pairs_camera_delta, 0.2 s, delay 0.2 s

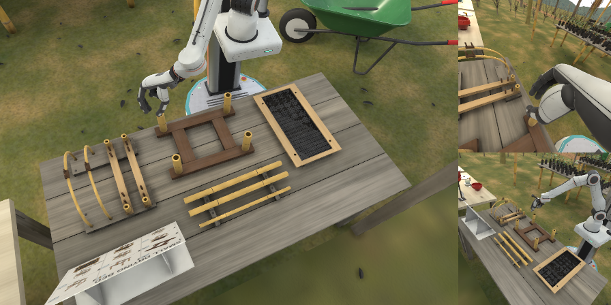R -311 -173 1205, -20 74 64, -93 -36 12, 28, tips 22 44 175, 33 94 177, 9 93 177, -14 58 91, -30 56 82. Base. Camera 1189, 6 -49 -87

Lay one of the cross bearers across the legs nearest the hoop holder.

position x=-48 y=+80 z=-24 rotation rx=+1.6 ry=-7.5 rz=-14.2 grip=+10 thumb thumb_x=-1 thumb_y=-7 thumb_z=+2 index index_x=+1 index_y=+2 index_z=+1 middle middle_x=+0 middle_y=+3 middle_z=+1 ring ring_x=+0 ring_y=+0 ring_z=+3 little little_x=+0 little_y=+0 little_z=+3
